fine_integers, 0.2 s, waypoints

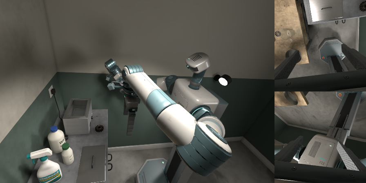R 414 -139 413, -62 54 -57, -44 -84 -31, 105. L 500 180 437, 0 0 -100, 0 -100 0, 128. Camera 601 663 906, -22 -83 -50, -97 19 12
41409,-13905,41349,-23922,3919,10745,10500,50020,18007,43727,31414,14,-27,12800

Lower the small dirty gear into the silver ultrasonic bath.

45350,-13326,34857,-25483,3491,7981,10500,50013,18025,43718,31416,16,-11,12800
